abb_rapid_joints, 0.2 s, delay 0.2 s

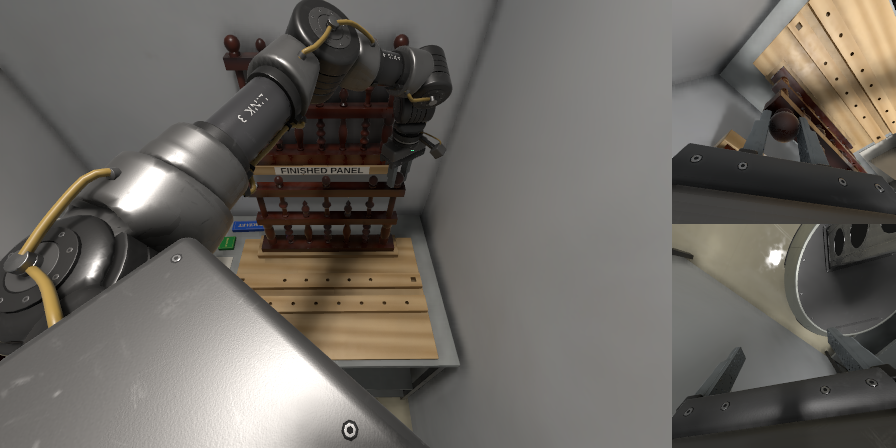R joints -33 28 -39 77 2 -35 46, 9 -298 622, 1 2 -100, 1 100 2, 110. L joints 102 17 -128 59 -66 27 27, 661 281 1116, 0 0 -100, -96 28 0, 34. Torso joints 917. Base. Head 39 50. Camera 110 48 1609, 50 41 -77, 63 -78 0
T_ROB_R: MoveAbsJ [-32.6,27.7,-38.7,77.4,1.6,-34.6,45.9], vmax, fine, tool0;
T_ROB_R: g_MoveTo 110.0;
T_ROB_L: MoveAbsJ [102.5,17.3,-127.9,59.0,-65.8,27.2,27.3], vmax, fine, tool0;
T_ROB_L: g_MoveTo 34.3;
Set_torso [917.0];
Set_base [0.0,0.0,0.0];
Set_head [39.1,49.9];

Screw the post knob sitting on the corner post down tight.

T_ROB_R: MoveAbsJ [-32.6,27.7,-38.7,77.5,1.7,-34.6,45.9], vmax, fine, tool0;
T_ROB_L: MoveAbsJ [100.4,17.8,-122.3,56.5,-70.7,24.0,45.9], vmax, fine, tool0;
T_ROB_L: g_MoveTo 44.3;
Set_head [39.0,49.9];
